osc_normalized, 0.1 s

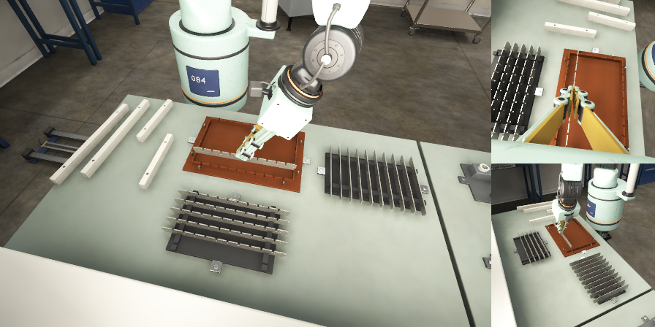R 486 233 70, 0 -42 -91, -100 0 0, 1. Camera 909 311 581, -60 -10 -79, -20 98 3

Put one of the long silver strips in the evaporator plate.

[0.001, 0.000, -0.002, 0.000, 0.000, 0.000, 1.00]
